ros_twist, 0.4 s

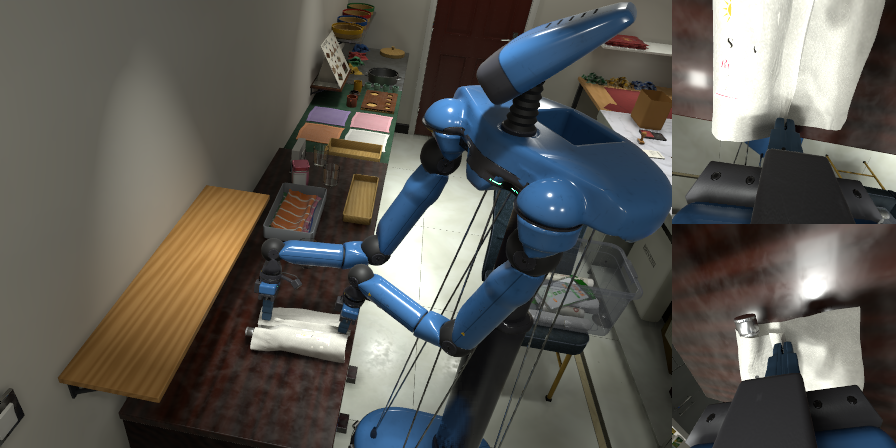R 563 -261 60, 15 28 -95, -39 -86 -32, 2. L 342 -151 61, 14 -7 -99, -44 -90 0, 2. Base. Camera 789 891 1247, -29 -77 -57, -95 30 7

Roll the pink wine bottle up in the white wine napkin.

right_twist: {linear: {x: 0.006, y: 0.009, z: -0.043}, angular: {x: -0.07, y: 0.05, z: 0.00}}
right_gripper: {position: 0.004}
left_twist: {linear: {x: 0.007, y: 0.009, z: -0.038}, angular: {x: 0.01, y: 0.03, z: 0.00}}
left_gripper: {position: 0.005}
cmd_vel: {linear: {x: 0.000, y: 0.000}, angular: {z: 0.000}}
